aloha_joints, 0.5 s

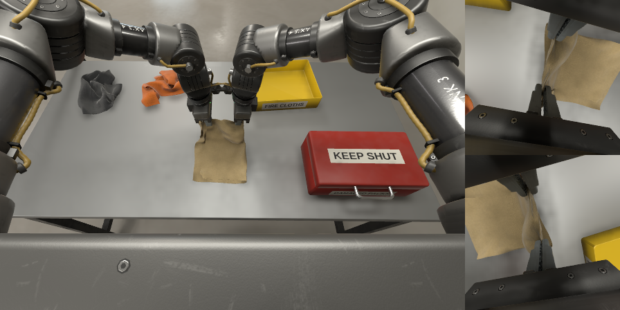R joints 92 0 -119 76 -56 5 77, 571 -20 93, 9 9 -99, 100 1 9, 2. L joints 93 9 -120 83 -55 3 75, 570 82 92, 8 -9 -99, -100 0 -8, 6. Torso joints 795. Base. Head 0 61. Camera 116 0 672, 48 0 -87, 0 -100 0
[1.621, 0.150, -2.090, 1.443, -0.965, 0.055, 1.316, 0.06, 1.605, 0.002, -2.076, 1.322, -0.979, 0.088, 1.351, 0.02, 0.795, 0.000, 0.000, 0.000, 0.001, 1.065]

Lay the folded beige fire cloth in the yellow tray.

[1.531, 0.069, -2.143, 1.158, -0.920, 0.166, 1.168, 0.07, 1.510, -0.085, -2.144, 1.014, -0.939, 0.211, 1.198, 0.00, 0.795, 0.000, 0.000, 0.000, 0.001, 1.065]
